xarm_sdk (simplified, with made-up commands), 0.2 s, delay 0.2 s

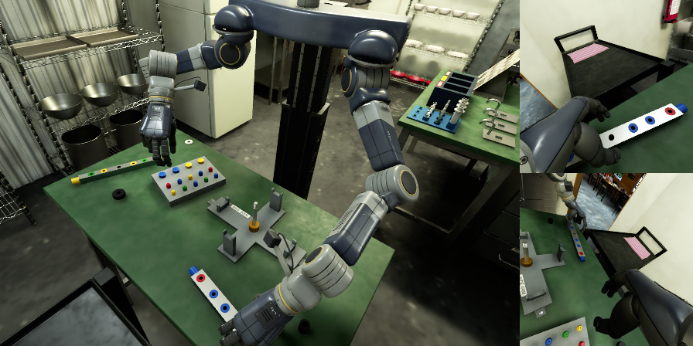R 436 -191 1051, -1 5 -100, 92 40 1, 44, tips 15 17 124, 24 76 126, 7 76 125, -10 40 66, -21 39 60. L 658 178 907, -12 -36 -93, -95 32 0, 58, tips 15 -10 124, 24 -83 125, 6 -83 125, -10 -40 66, -22 -39 59. Base. Camera 881 301 1527, -69 -33 -64, -48 88 6
right.set_servo_cartesian([436.4, -191.5, 1050.9, 179.6, -2.9, 113.8])
right.set_gripper_position(389)
right.move_thumb(15.1, 17.3, 124.4)
right.move_index(23.8, 76.2, 125.7)
right.move_middle(6.7, 76.3, 125.2)
right.move_ring(-10.1, 39.8, 66.2)
right.move_little(-21.3, 38.8, 59.5)
left.set_servo_cartesian([657.8, 177.5, 907.0, -179.9, -22.1, -108.4])
left.set_gripper_position(512)
left.move_thumb(15.0, -10.4, 124.5)
left.move_index(23.8, -82.9, 125.4)
left.move_middle(6.1, -83.4, 125.4)
left.move_ring(-9.9, -40.4, 66.3)
left.move_little(-21.7, -38.9, 59.3)
base.move(0.0, 0.0, 0.0)

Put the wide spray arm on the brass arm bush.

right.set_servo_cartesian([441.0, -224.9, 1058.2, 180.2, -0.3, 110.4])
right.set_gripper_position(388)
right.move_thumb(15.7, 16.6, 124.4)
right.move_middle(6.6, 76.3, 125.1)
right.move_ring(-10.2, 39.9, 66.4)
right.move_little(-21.0, 38.8, 59.5)
left.set_servo_cartesian([658.1, 178.3, 905.2, -179.9, -22.1, -108.4])
left.set_gripper_position(515)
left.move_thumb(15.2, -10.7, 124.5)
left.move_index(23.7, -83.1, 125.4)
left.move_middle(6.8, -83.0, 125.4)
left.move_ring(-9.9, -40.5, 66.6)
left.move_little(-21.5, -38.9, 59.2)
base.move(-0.1, 0.0, 0.0)
